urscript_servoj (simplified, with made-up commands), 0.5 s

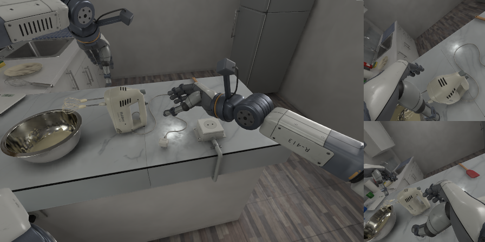R joints 86 7 -86 80 -96 21 -105, 460 251 234, -33 85 -41, 93 37 3, 71, tips 15 4 124, 21 89 125, 4 90 126, -13 89 122, -28 92 108. L joints -22 120 22 79 91 -66 49, 479 488 262, 1 0 -100, -73 -68 -1, 96, tips 15 12 123, 21 -106 124, 4 -106 125, -13 -107 121, -28 -105 102. Torso joints 607. Camera 115 39 508, 68 35 -65, 46 -89 0
right: servoj([1.4934, 0.1299, -1.5013, 1.3929, -1.6797, 0.3623, -1.8345])
right: rq_move(67)
right: set_thumb([0.015, 0.004, 0.124])
right: set_index([0.021, 0.089, 0.125])
right: set_middle([0.004, 0.090, 0.126])
right: set_ring([-0.013, 0.089, 0.122])
right: set_little([-0.028, 0.092, 0.108])
left: servoj([-0.3830, 2.1004, 0.3871, 1.3721, 1.5827, -1.1541, 0.8605])
left: rq_move(0)
left: set_thumb([0.015, 0.012, 0.123])
left: set_index([0.021, -0.106, 0.124])
left: set_middle([0.004, -0.106, 0.125])
left: set_ring([-0.013, -0.107, 0.121])
left: set_little([-0.028, -0.105, 0.102])
set_torso([0.607])

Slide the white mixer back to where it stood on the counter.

halt
